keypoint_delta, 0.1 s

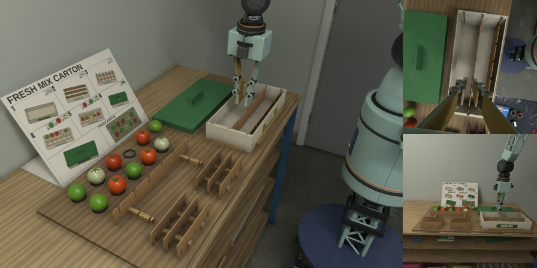R 150 566 1021, -2 100 1, 87 2 -49, 18. Base. Camera 695, 0 58 82, 100 -1 0

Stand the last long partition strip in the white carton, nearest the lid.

R461500456500500499500500499 B500500500
